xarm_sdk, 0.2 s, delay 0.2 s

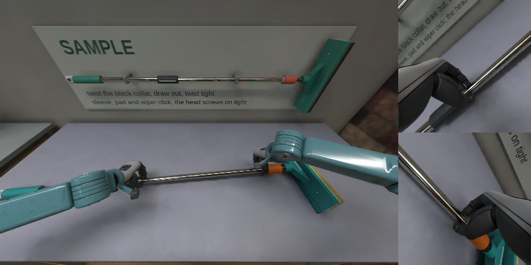R 474 -255 53, -22 -20 -96, 97 9 -24, 17, tips 22 35 123, 21 65 126, 4 67 126. L 438 227 43, 8 -7 -99, -100 -3 -8, 19, tips 15 -30 125, 21 -64 126, 4 -64 126. Base. Head 0 41. Camera 168 0 532, 75 0 -66, 0 -100 0
right.set_servo_cartesian([474.4, -255.2, 53.0, -166.2, 9.8, 97.4])
right.set_gripper_position(146)
right.move_thumb(21.8, 34.7, 122.9)
right.move_index(21.2, 65.3, 125.9)
right.move_middle(4.0, 67.2, 125.6)
left.set_servo_cartesian([437.6, 227.5, 43.3, -175.2, -4.2, -88.9])
left.set_gripper_position(166)
left.move_thumb(14.9, -30.4, 124.7)
left.move_index(21.3, -64.1, 126.1)
left.move_middle(4.4, -64.3, 125.6)
base.move(0.0, 0.0, 0.0)
head.move(0.1, 41.3)

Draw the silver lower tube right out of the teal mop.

right.set_servo_cartesian([474.1, -255.4, 54.2, -166.2, 9.9, 97.4])
right.set_gripper_position(512)
right.move_thumb(15.7, 11.0, 123.8)
right.move_index(20.1, 84.1, 124.5)
right.move_middle(4.0, 82.4, 125.0)
left.set_servo_cartesian([437.6, 227.2, 43.9, -175.2, -4.2, -88.8])
left.set_gripper_position(130)
left.move_thumb(15.1, -33.0, 123.9)
left.move_index(21.1, -61.7, 125.4)
left.move_middle(4.2, -63.6, 125.3)
